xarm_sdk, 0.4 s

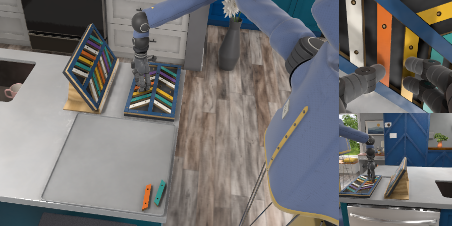R 718 -575 974, -1 1 -100, -57 82 1, 25, tips 0 -26 177, 15 23 177, -15 22 177. Base. Camera 483 885 2149, 4 -74 -67, -99 -11 6
arm.set_servo_cartesian([718.2, -575.1, 973.7, 179.3, -0.1, -145.6])
arm.set_gripper_position(142)
arm.move_thumb(0.0, -25.7, 177.0)
arm.move_index(15.2, 22.6, 177.2)
arm.move_middle(-15.2, 21.9, 177.1)
base.move(0.0, 0.0, 0.0)

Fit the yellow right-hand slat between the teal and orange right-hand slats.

arm.set_servo_cartesian([717.9, -575.1, 979.1, 179.8, -0.4, -145.1])
arm.set_gripper_position(151)
arm.move_thumb(0.0, -24.4, 176.4)
arm.move_index(15.2, 24.7, 179.2)
arm.move_middle(-15.2, 25.1, 179.1)
